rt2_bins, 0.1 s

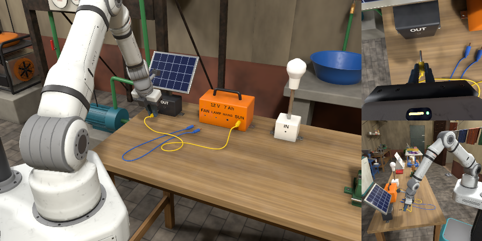R 470 480 55, 28 19 -94, 56 -83 0, 14. Base. Camera 26 -651 675, 40 78 -48, 89 -46 -2

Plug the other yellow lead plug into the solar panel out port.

0 131 131 127 128 128 129 254 128 128 128
